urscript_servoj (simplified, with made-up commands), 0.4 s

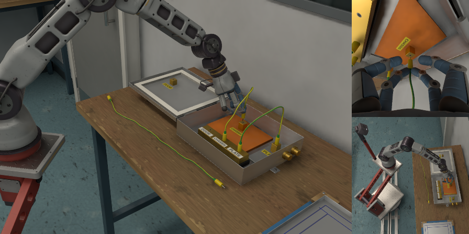R joints 68 41 85 -27 29 -42, 512 -711 88, -4 -49 -87, 100 -9 0, 30, tips 18 -23 130, 18 23 131, -18 8 146, -18 -9 146. Torso joints 404. Base. Camera -618 -659 758, 84 12 -54, 15 -99 2
servoj([1.1851, 0.7153, 1.4920, -0.4729, 0.5145, -0.7313])
rq_move(195)
set_thumb([0.018, -0.023, 0.130])
set_index([0.018, 0.023, 0.131])
set_middle([-0.018, 0.008, 0.146])
set_ring([-0.018, -0.009, 0.146])
set_torso([0.404])
set_base([0.000, 0.000, 0.0000])

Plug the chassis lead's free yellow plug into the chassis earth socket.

servoj([1.1860, 0.7251, 1.4863, -0.4758, 0.5099, -0.7282])
rq_move(194)
set_middle([-0.018, -0.015, 0.133])
set_ring([-0.018, 0.015, 0.133])
set_base([0.000, 0.000, 0.0004])
